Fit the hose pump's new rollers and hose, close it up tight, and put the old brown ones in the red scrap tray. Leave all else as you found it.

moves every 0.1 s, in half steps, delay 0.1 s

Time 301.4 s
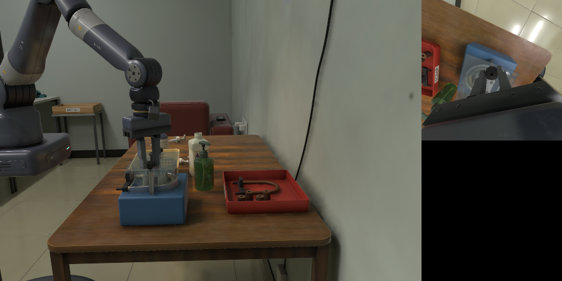C514 R458563453500600500416500446026e400451481

R499500503500614500500
R499500503500614500500
R499500503500614500500
R499500503500614500500
R499500503500612500500
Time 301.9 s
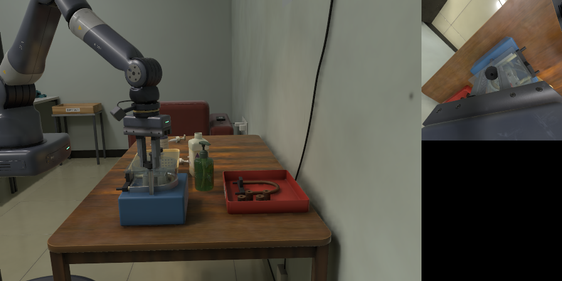C514 R458563453500600500412500547026e400451481

R501500502500614500500
R501500502500614500500
R501500502500614500500
R501500502500614500500
R501500502502588499500
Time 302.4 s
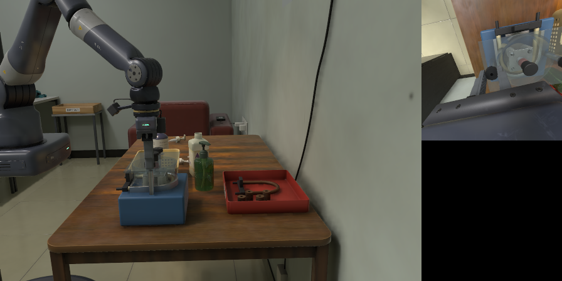C514 R458563453500600500496500600026e400451481

R501500502502544499500
R500500500500512500500
hold
hold
R501500502500500500512
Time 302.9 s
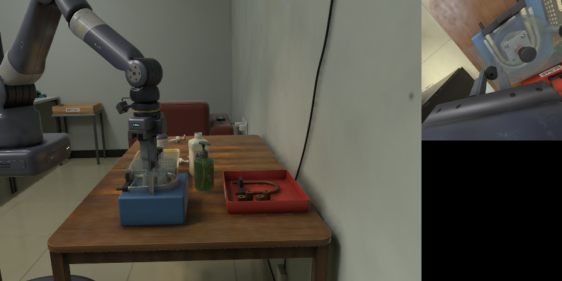C514 R458564453500600500527500596026e400451481

hold
hold
R497498499
R497498499502474499500
R497498499502430499500
